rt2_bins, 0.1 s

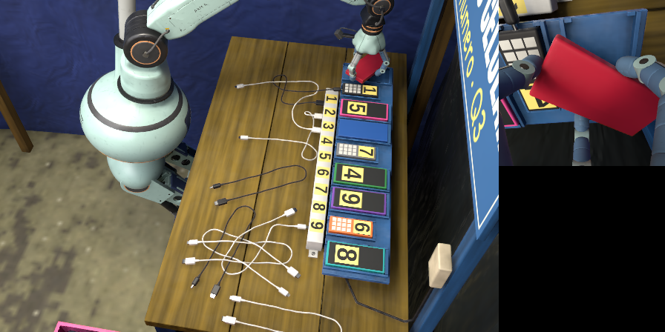R 601 -29 110, -1 0 -100, 81 58 0, 75, tips 0 -48 146, 39 23 146, -38 22 146. Base. Camera 81 -1226 1232, 8 61 -78, 99 -15 -1

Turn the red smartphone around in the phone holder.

0 131 126 128 128 128 161 146 128 128 128 128 128 128 128 128 128 128 128 128
